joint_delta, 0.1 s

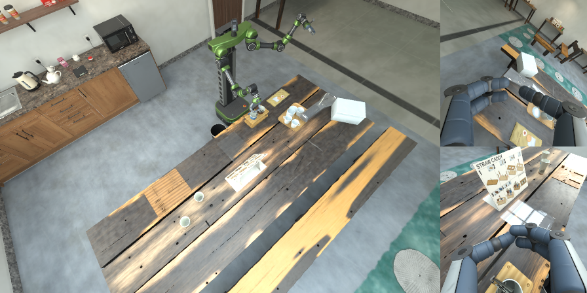R joints 7 49 95 0 -89 110, 768 -386 351, 42 -66 -63, -76 -63 15, 0, tips 0 -7 129, 12 3 130, -12 9 132. L joints 58 72 87 78 -95 107, 582 654 600, 84 20 -51, 42 -83 37, 14, tips 0 16 129, 12 -15 131, -12 -15 131. Torso joints 505. Base. Camera 1489 -1314 1850, -39 25 -89, 64 76 -6

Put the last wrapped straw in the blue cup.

R427437570342467298500t500502499i500499500m500495497 L499500499499500499501t500501500i500500500m500500500 B500500500
